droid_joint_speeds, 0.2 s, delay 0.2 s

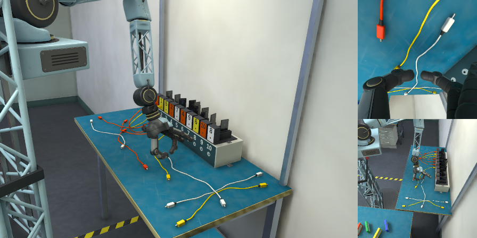R joints -12 76 -16 119 27 -20 -13, 529 -150 868, 13 -40 -91, 99 -5 16, 13, tips 0 -19 158, 30 125 157, 0 17 160, -30 124 157. Torso joints 842. Camera -370 -868 1493, 74 56 -37, 61 -79 4

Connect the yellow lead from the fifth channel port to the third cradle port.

[0.08, -0.01, -0.06, -0.09, 0.30, 0.42, 0.21, 0.91, 0.000, 0.000, 0.000, 0.000, 0.000, 0.000, 0.000, 0.000, 0.000, 0.000, 0.000, 0.000, 0.000]
